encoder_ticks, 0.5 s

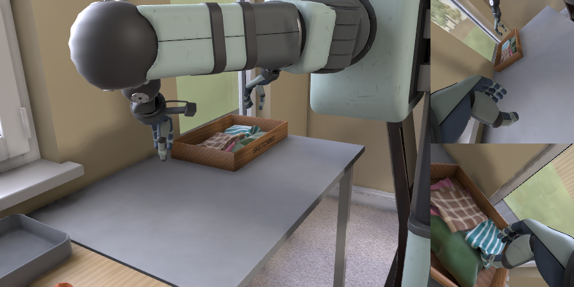R joints 125 28 -21 94 -20 6 -28, 533 -425 878, 0 -1 -100, 100 -3 0, 36, tips 13 16 105, 18 64 106, 3 65 106, -11 66 102. L joints 99 74 73 129 40 0 -94, 408 183 933, 5 -8 -100, -54 84 -9, 40, tips 12 -13 104, 18 -66 105, 3 -65 106, -10 -66 102. Torso joints 744. Base. Camera -142 781 1223, 54 -77 -33, -83 -56 -4
3472,2366,1814,3118,1816,2118,1726,36,13,16,105,18,64,106,3,65,106,-11,66,102,3175,2888,2881,3511,2501,2048,973,40,12,-13,104,18,-66,105,3,-65,106,-10,-66,102,744,0,0,2048

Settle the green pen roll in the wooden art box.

3375,2385,1853,3018,1802,2110,1728,20,13,23,105,18,55,105,3,57,106,-11,56,102,3175,2888,2881,3511,2501,2047,973,40,12,-13,105,18,-66,105,3,-65,106,-10,-67,102,744,0,0,2048
